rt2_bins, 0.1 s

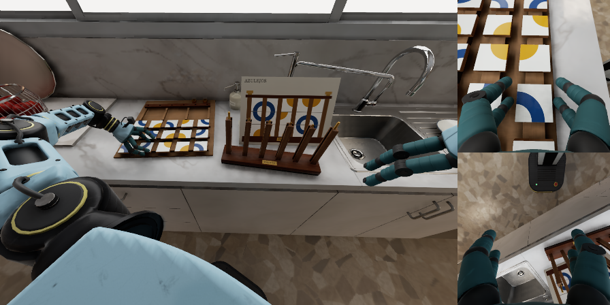R 380 -157 1243, 0 0 -100, 0 100 0, 112, tips 19 -66 131, 19 66 131, -19 66 131, -19 -66 131. L 341 614 963, 34 -51 -79, -83 -56 0, 66, tips 18 41 131, 19 -41 131, -19 -41 131, -19 41 131. Base. Head 32 49. Camera 119 43 1467, 56 34 -75, 52 -85 0

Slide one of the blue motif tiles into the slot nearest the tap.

0 128 128 128 128 128 128 0 128 128 128 128 128 128 128 128 128 128 128 128 129 126 128 128 128 128 104 128 128 128 128 128 128 128 128 128 128 128 128 128 128 128 128 128
